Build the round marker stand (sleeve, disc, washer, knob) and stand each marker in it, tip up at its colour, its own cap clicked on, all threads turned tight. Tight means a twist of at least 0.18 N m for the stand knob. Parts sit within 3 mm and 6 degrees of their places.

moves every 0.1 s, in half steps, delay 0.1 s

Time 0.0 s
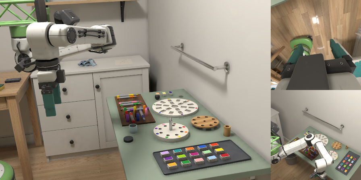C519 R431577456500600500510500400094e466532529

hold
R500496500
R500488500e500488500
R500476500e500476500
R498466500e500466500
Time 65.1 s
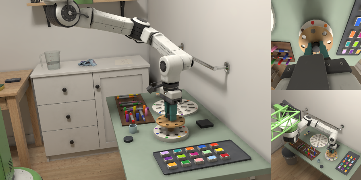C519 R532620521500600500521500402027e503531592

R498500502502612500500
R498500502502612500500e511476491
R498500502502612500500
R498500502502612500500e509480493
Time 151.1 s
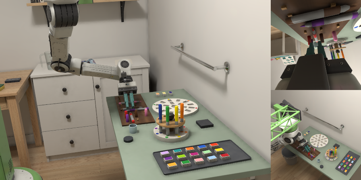C519 R488625570512571430599499516016e399571609

R502536504
R502540502
R500534500
R500522500
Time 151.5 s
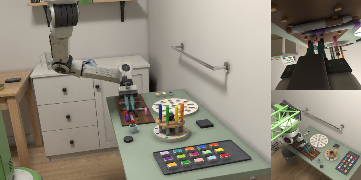C519 R488632570511571430599500516016e401573607

hold
R500500500500502500500
R500498500500502500484
hold
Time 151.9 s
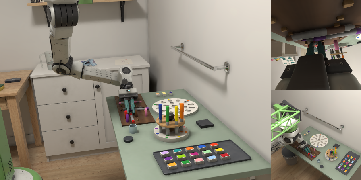C519 R488634571511571430599500515016e402573607

hold
hold
hold
hold
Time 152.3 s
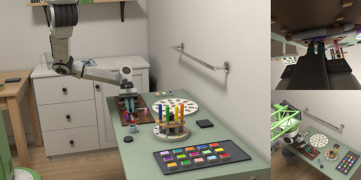C519 R488634571511571430599500515012e402573607

hold
hold
R500470498
R500440498502502500500
R509420491512514501500
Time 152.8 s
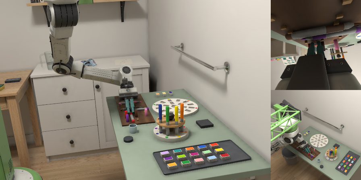C519 R488630570510571430599500515011e401571608

R518414480522530502500e561450565
R529426471532544499500
R536444466537552496500
R540456464539556492500
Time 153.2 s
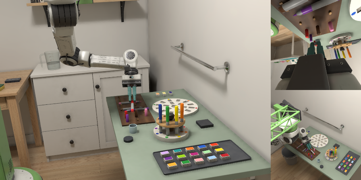C519 R493613566494583444599500490011e420560622

R542462466539556488500
R544468466538554484500
R546470465536554480500e633442500
R548472465535556476500e624442489
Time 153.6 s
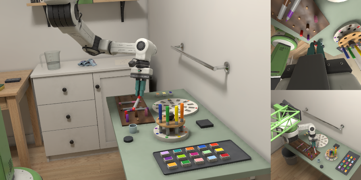C519 R502606559486596475587500450011e450548626

R550474465531556471500e611446478
R552476463527556469500e598450472
R554476462526556467500e586454471
R555476460522556464500e569460473
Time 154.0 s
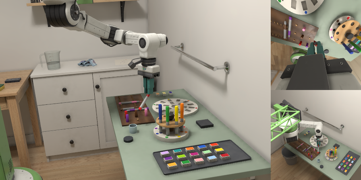C519 R513600551503600502558500419011e472537620

R555478458516554462500e555462476
R555480456512554459500e540468480
R555482454508556459500e528472485
R555484452504556458500e515478494
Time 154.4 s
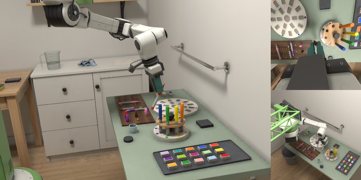C519 R526596541534594506520499402011e482530616

R554486449501556458500e502486504
R552492447497554457500e493496507
R548500449492552461500
R534514461491540471500
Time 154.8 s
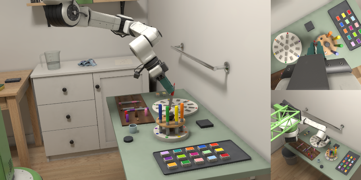C519 R538594530560579487479500402011e482528617

R520528478494526483500
R509522491497512492500
R502508498
hold
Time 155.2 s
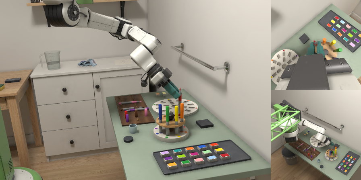C519 R542598526566571474463501407011e480532618

hold
R500504500498500500500
R500512500
R500528500498500502500
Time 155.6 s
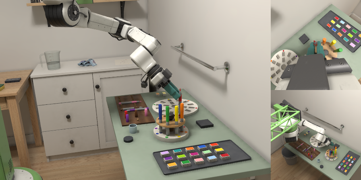C519 R542599526566570473463500407011e479533618

R500544500
R500554500e495532489
R498554500e495532489
R498544500e495526491
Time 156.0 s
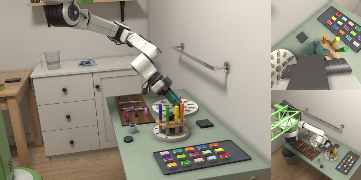C519 R542609526565571473463499407011e478539616

R500528500
R500514500
hold
hold
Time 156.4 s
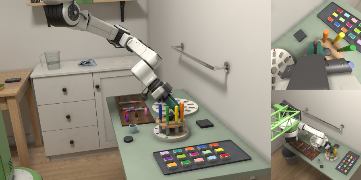C519 R542613526565571473463499407011e477542615

R498500500500500500510
R500500500500500500508
R500500500
hold
hold
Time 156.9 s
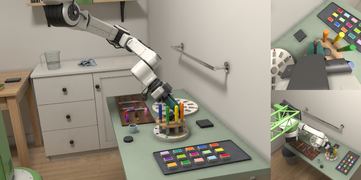C519 R542613526566571473463499407018e477542615

hold
R500494500
R500472500
R496448504500498502500
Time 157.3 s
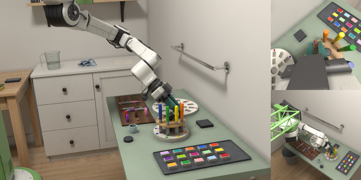C519 R542613526565571473463499407019e477541616

R474442519503490510500e504456517
R450452537508480519504e500454522
R426478554509472529500e486470521
R408504567510468535500e473486523
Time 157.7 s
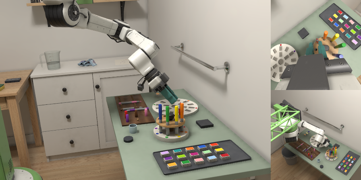C519 R534602531560578482472499404019e476532620

R400522570508464539500e465498524
R398530569506464539500e459502524
R400534568502464538500e449506527
R400538566500464538500e443508526
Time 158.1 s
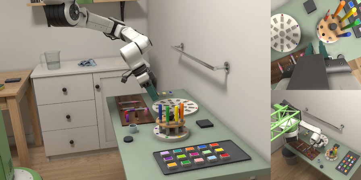C519 R513606546539592498498499400023e467532625

R401542562498464538500e435508529
R403544560496466538500
R414546553494470534500
R427546542493476527500
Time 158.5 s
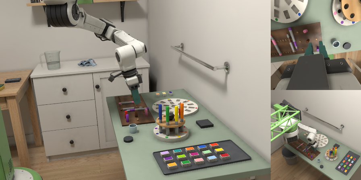C519 R492615559513599502524499403023e451534631

R449544529496482520500
R470540519497490512500
R487524509497496506500
R496508504500498502500
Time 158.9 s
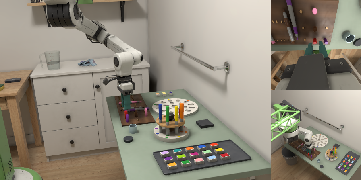C519 R482624565500600499535499406023e443537632

hold
hold
R500514500
R500528498
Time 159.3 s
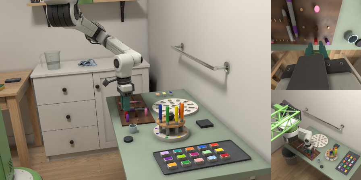C519 R482625565500600500535500406023e443538632

R500534498
R500530500
R500518500
hold
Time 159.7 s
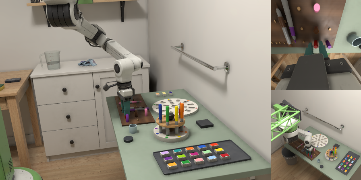C519 R482632565500600500535500406023e443541631

hold
R500498500500500500477
hold
hold
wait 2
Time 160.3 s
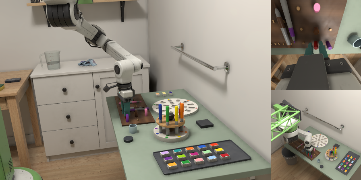C519 R482632565500600500535500406019e443541631

hold
hold
hold
R502472498500502500500e512482503
R511444493e519468508
